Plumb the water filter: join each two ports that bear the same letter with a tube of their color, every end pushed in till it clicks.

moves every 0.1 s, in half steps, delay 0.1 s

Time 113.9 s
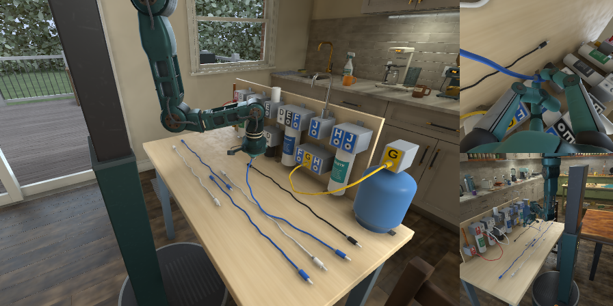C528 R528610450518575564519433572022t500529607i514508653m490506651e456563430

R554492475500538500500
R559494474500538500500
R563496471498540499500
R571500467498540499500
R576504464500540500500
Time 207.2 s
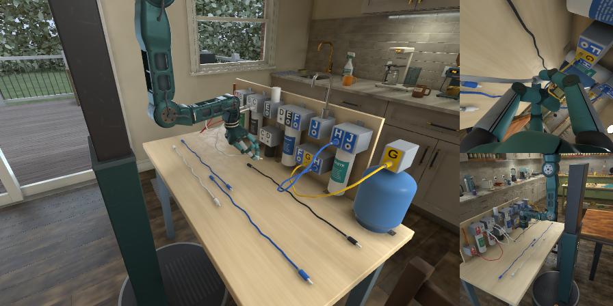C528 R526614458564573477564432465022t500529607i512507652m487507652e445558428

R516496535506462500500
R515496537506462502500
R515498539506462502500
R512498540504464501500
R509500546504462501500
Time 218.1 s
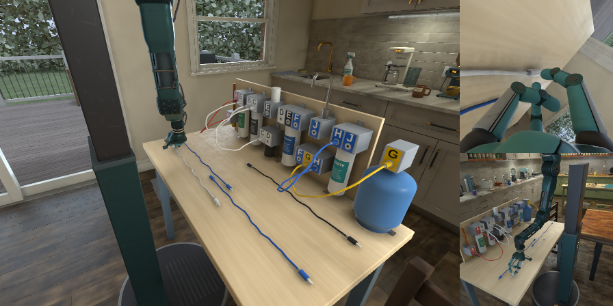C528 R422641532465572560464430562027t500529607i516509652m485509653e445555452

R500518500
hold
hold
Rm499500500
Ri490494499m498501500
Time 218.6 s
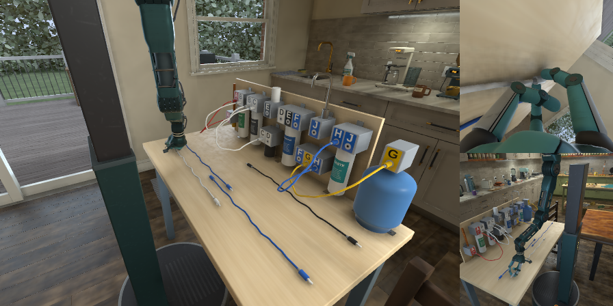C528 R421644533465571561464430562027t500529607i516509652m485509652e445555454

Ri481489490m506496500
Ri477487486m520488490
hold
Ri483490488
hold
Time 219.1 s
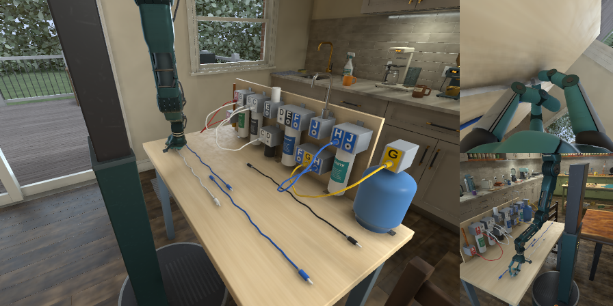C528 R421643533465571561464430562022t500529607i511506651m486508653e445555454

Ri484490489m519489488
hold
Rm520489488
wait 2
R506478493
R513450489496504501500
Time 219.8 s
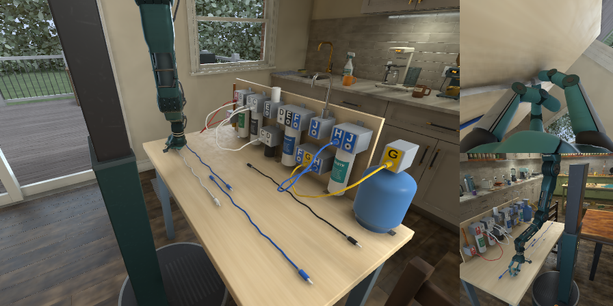C528 R421643533465571561464430562022t500529607i511506651m486508653e445555452

R533430476497516503500
R555430456495526505500
R571432442494532507500
R575432441496534507500
R577436442496534507500
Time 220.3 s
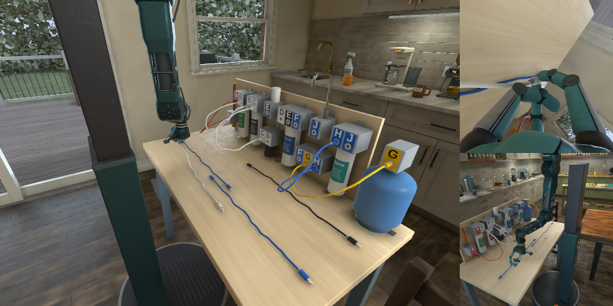C528 R434626523474573563479432570022t500529607i511506651m486508653e449558433

R576438446496534507500
R578438448496536507500
R581436451498538508500
R584436456502538509500
R584438462504538507500
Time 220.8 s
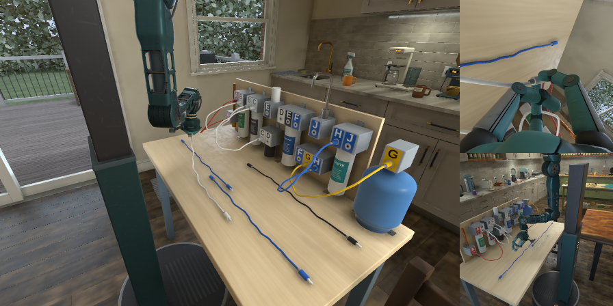C528 R454610510489573567506433574022t500529607i511506651m486508653e446557420

R585442468507538506500
R585444475507538506500
R587450477507538504500
R590458480508540502500
R594472479506540502500
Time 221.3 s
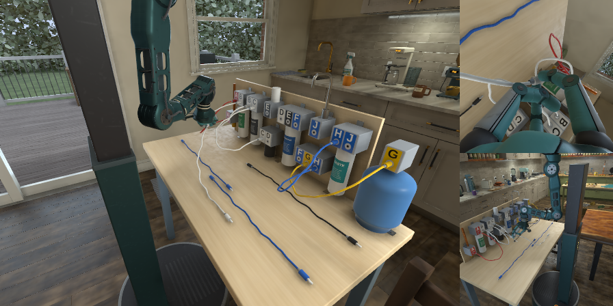C528 R479595502511569572536430561022t500529607i511506651m486508653e441557420

R597486478504540501500
R601504479502538501500
R603520479500538500500
R603536479496536501500
R599546478493534502500
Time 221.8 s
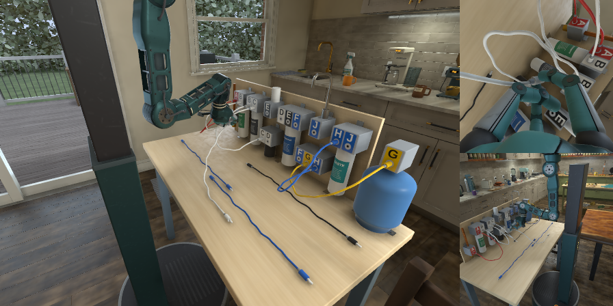C528 R506597497533568565555430545022t500529607i511506651m486508653e445558428

R596550480491532502500
R594552481491532502500
R587548484493530502500
R577542483495526503500
R559532487495520503500
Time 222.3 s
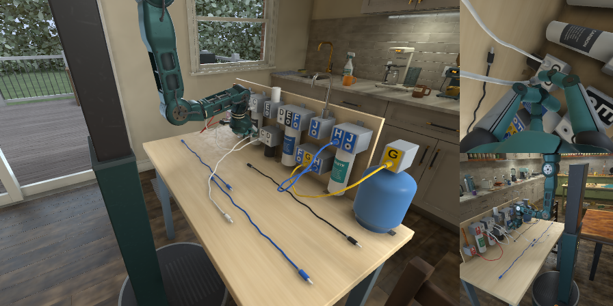C528 R528608492546572552567434534022t500529607i511506651m486508653e457557435

R542524490496514501500
R522512495498508499500
R511504499
hold
R500500500
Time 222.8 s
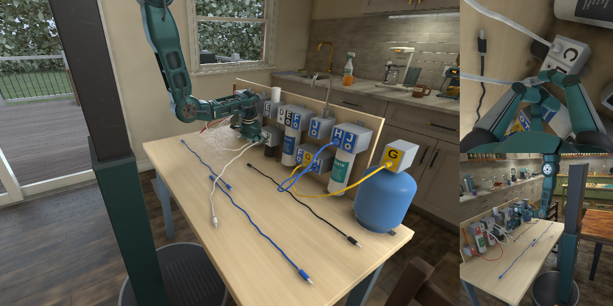C528 R536613490550574546570435529022t500529607i511506651m486508653e461557437

hold
hold
R498508508499504502500
R498514516499508502500
R500520523500510500500
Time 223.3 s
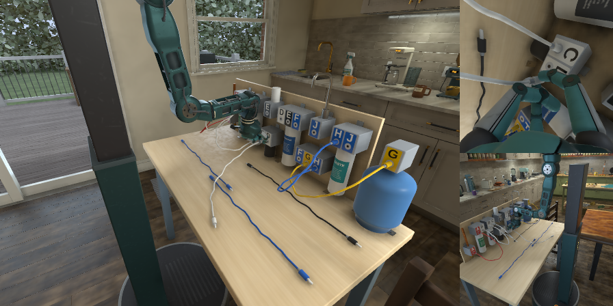C528 R536614492550574544571435527022t500529607i511506651m486508653e462557438

R502522525500510500500
R504518524500508500500
R507512520500506500500
R509506513
R510502509
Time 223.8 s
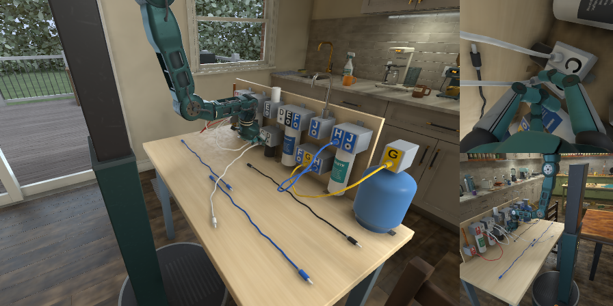C528 R537618497553574541573435523022t500529607i511506651m486508653e465556441

R509500504
R509500504
R509500504
R509500504
hold
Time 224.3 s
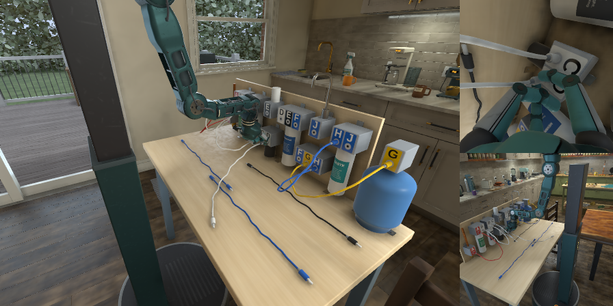C528 R539618498553574541573435523022t500529607i511506651m486508653e467555443

hold
hold
hold
R509500506
R516500510
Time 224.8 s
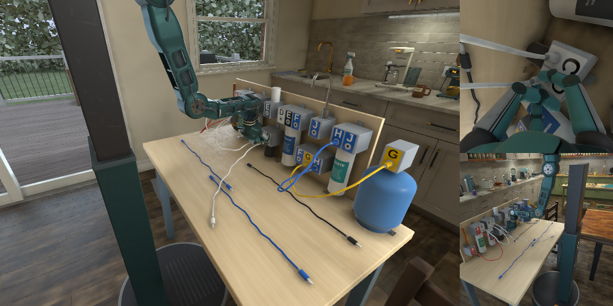C528 R540619499553574541573435523022t500529607i511506651m486508653e468555443

R521498514
R525498515
R527498515
R530498518
R527498515
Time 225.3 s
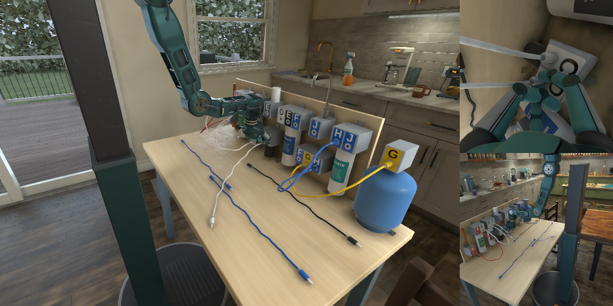C528 R542619500553575541573436523022t500529607i511506650m486508653e471554445

R523496514
hold
R523498516
R523500516
R524502512
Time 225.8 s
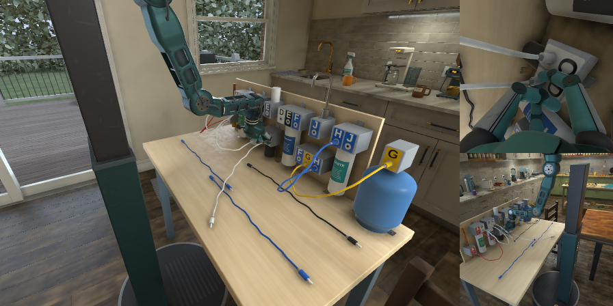C528 R543619500552575541573436523022t500529607i510506650m486508652e472553446

hold
R524500510
hold
R522498512
R516498510
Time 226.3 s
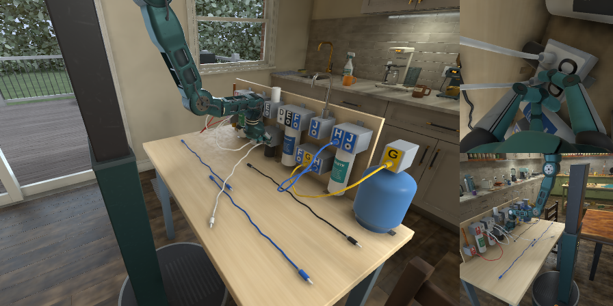C528 R543619500552575541573436523022t500529607i511506650m486508652e472553446

R509498504
R504498501
R498498499
R496498499
hold
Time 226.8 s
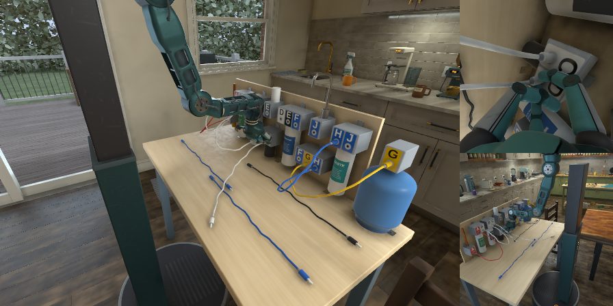C528 R542618500553574541573435523022t500529607i511506650m486508652e470554444

hold
Ri501501498m500500499
Ri510506499m496502500
Ri512507498m496503500
Ri513507500m497502499
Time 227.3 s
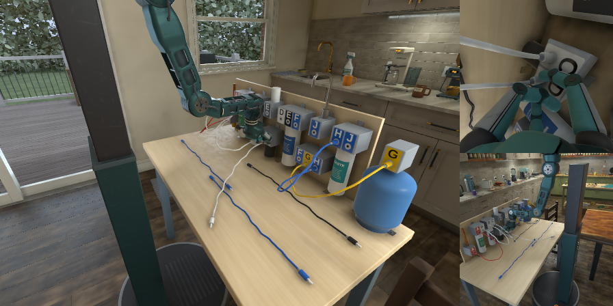C528 R542618500553574541573435523027t500529607i515509649m484509653e470554444

Ri502501502m500500499
Ri495497504m502499500
Ri488493502
Ri488493501
hold
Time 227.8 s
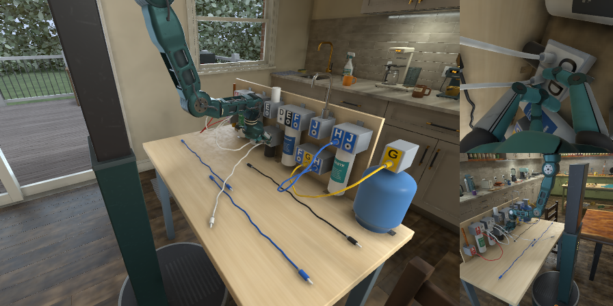C528 R542618500553574541572435523027t500529607i514508652m483510652e470554444

Ri501500499m502499500
R501502498i506503497m503498500
R501502498i512507498m505497500
Ri511506498m505497499
Ri503502500
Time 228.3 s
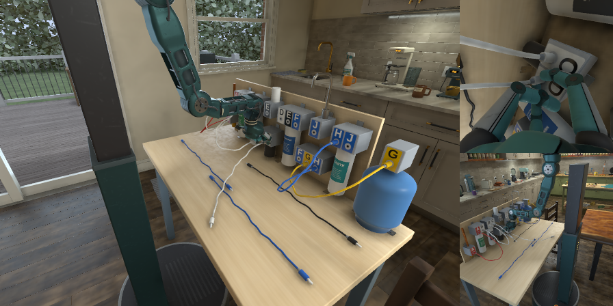C528 R542618500553574541573435523029t500529607i519511649m485508653e470554444

Ri497498502m503498497
R499500504i492495503
Ri488493501m501499496
Ri489494501m501500496
Ri498499500m501500497
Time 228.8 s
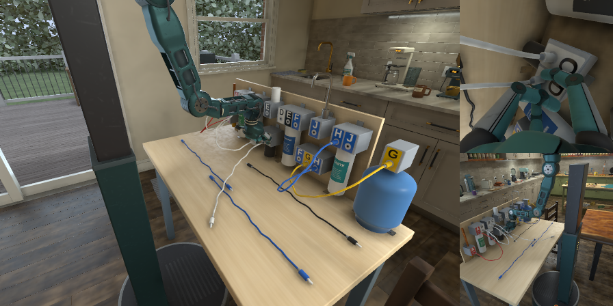C528 R542618500553574541573435523024t500529607i512507652m485509651e470554444

Ri504502498m501499499
Ri506503499m502499502
Ri508504499m503499504
Ri503502501m505497503
Ri499500501m505497503
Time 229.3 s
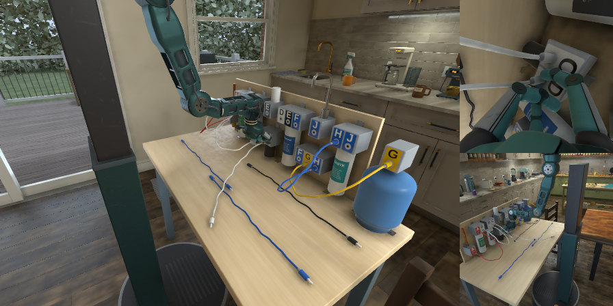C528 R542618500553574541573435523028t500529607i516510651m484509653e470554444

Ri496498502m505497500
Ri495497503m504498498
Ri497498501m501500496
Ri500500499m495503497
Ri501501497m492505497
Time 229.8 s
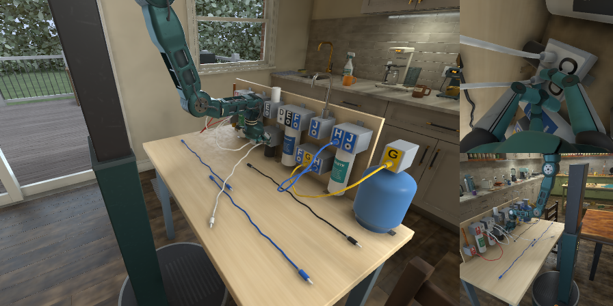C528 R542618500553574541573435523025t500529607i513508654m484509654e470554444

Ri503502497m493504497
Ri502501499m500500499
Ri501501501m504497500
Rm506497501
hold
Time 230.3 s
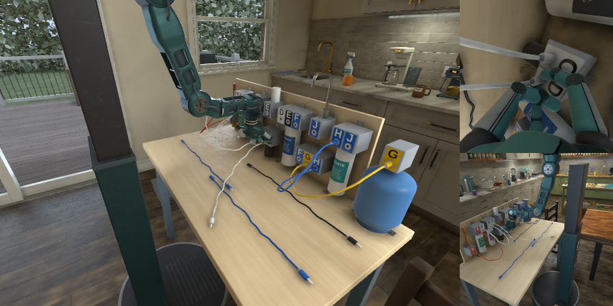C528 R542618500553574541573435523029t500529607i515509652m481511652e470554444

R499496498i500500501
R492474490
R485450478500504500500m502499500
R476438457498514499500
R472438441498526499500
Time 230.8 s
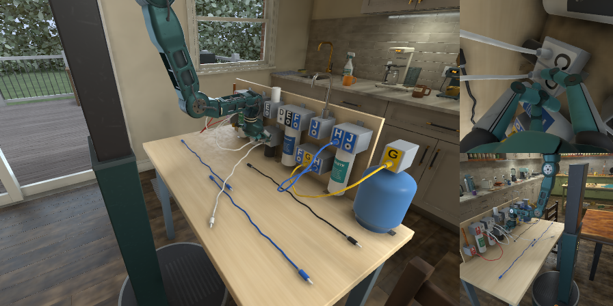C528 R540612497554574540573435521027t500529607i515509653m484509652e465556441

R471456439499534498500
R476476442499538498500
R478494449498540499500
R481504454498540499500m499500500
R483512456496540499500
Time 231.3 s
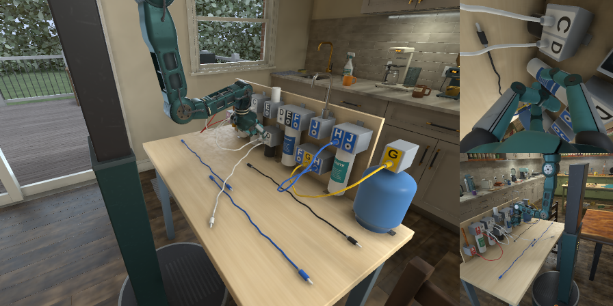C528 R534604482564574520576435499026t500529607i515509653m485509652e454558434

R484514459496540499500
R486514459496538499500
R486516459496538499500
R486518459496538499500
R485518461498540499500
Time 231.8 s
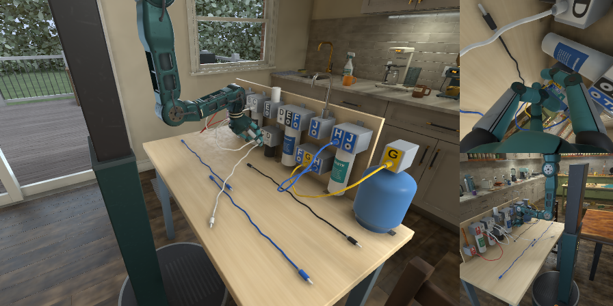C528 R530607470567574494570433475027t500529607i515509653m484509652e449558431

R486518459498540501500
R486518459496538501500
R488518460496538501500
R488518460496538501500
R488516458498540501500
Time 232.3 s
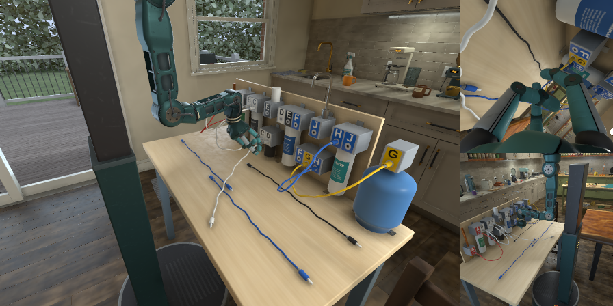C528 R526612459561573469558433455026t500529607i515509653m484509652e448558430

R488516458498540501500
R488518458498538501500
R489518456498538501500
R487520453498538501500
R488520451497538503500
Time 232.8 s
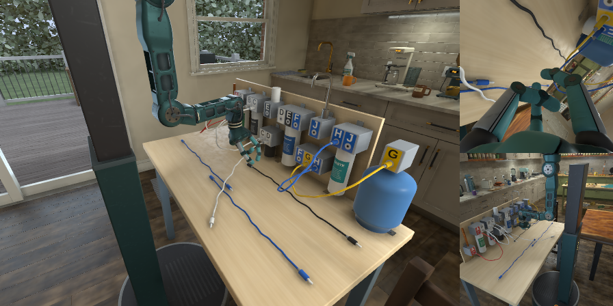C528 R523617447545573449540432439027t500529607i515509653m484509652e448558430

R488522449497538503500
R488522449497538503500
R487524447497540503500
R486524445497540503500
R486526443497538503500
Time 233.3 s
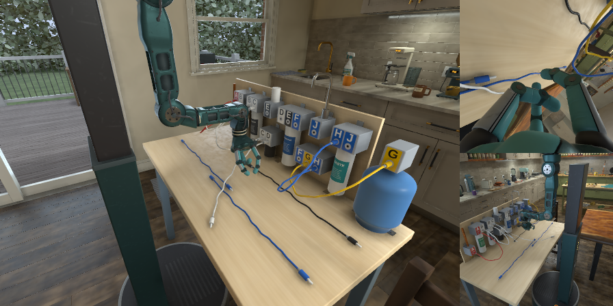C528 R519623433522573435519431430027t500529607i515509653m484509652e450558431

R488526443498536501500
R489524447499534502500
R487520453499532502500
R491516463499524502500
R493512471499518502500
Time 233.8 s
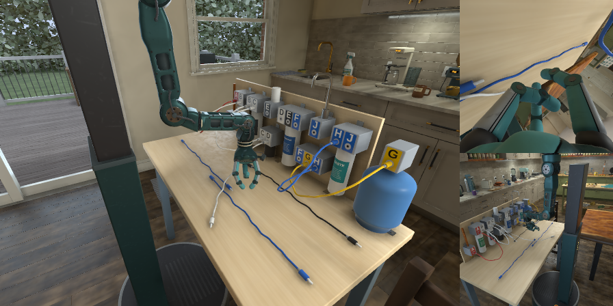C528 R515629419500572431498431428026t500529607i515509653m484509652e453558431

R496506484499510502500
hold
R500500500
hold
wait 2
B496500500
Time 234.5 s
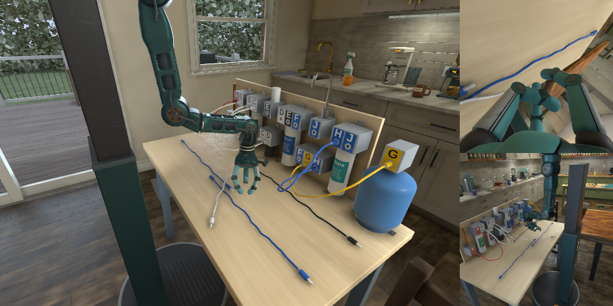C528 R514630417495572431495431428026t500529607i515509653m484509652e454558431

B484500500
B468500500
B454500500
B445500500
B443500500
